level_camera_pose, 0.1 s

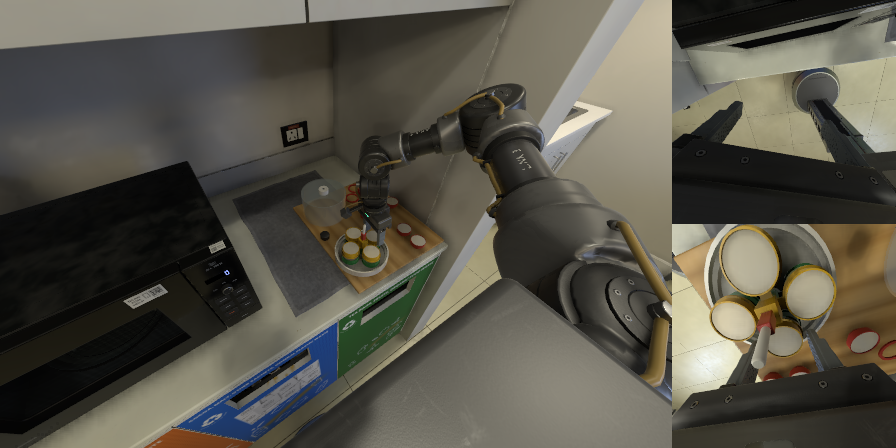R 122 584 518, 11 99 5, -46 0 89, 62. L -439 266 0, 0 100 0, 98 0 21, 110. Base. Head -32 46. Camera 1586, 0 72 69, 100 0 0
R530646380511599505454500589062 L390566250500600500598500521110 B500500500 E500500

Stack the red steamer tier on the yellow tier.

R530639379508599506457498590038
